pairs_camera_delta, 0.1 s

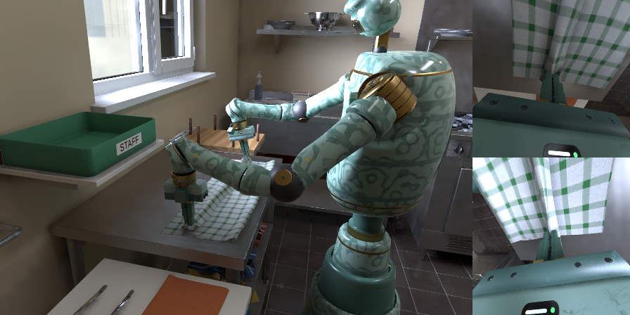R 46 -15 1527, 22 94 26, -94 13 30, 3. L -134 180 970, 5 94 33, 97 4 -26, 2. Base. Camera 1413, 3 -94 -34

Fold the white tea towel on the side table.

R: position x=-10 y=+8 z=+5 rotation rx=+0.0 ry=+0.0 rz=-0.1 grip=+3 | L: position x=-11 y=+7 z=+5 rotation rx=-0.6 ry=-0.1 rz=+0.1 grip=-2 | base forward=+0 left=+0 turn_left=+0.0
